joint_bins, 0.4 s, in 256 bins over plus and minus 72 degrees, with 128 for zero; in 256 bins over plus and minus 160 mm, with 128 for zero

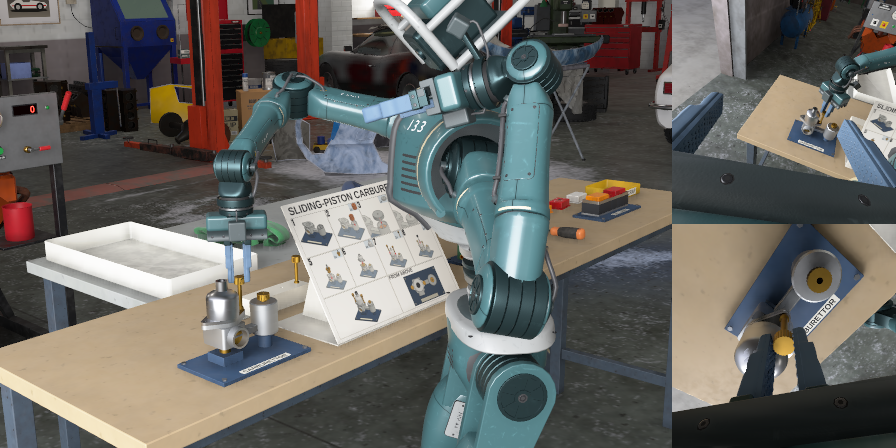R joints 104 25 -115 101 -80 69 156, 441 -82 166, 1 0 -100, -100 -9 -1, 19. L joints 10 67 92 143 -50 99 28, 188 294 512, 84 -46 -29, -49 -87 -6, 110. Torso joints 486. Base. Camera 308 1535 659, -3 -97 -24, -100 4 -2

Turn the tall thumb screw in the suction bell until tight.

128 128 128 128 128 128 128 70 128 128 128 128 128 128 128 255 128 128 128 128
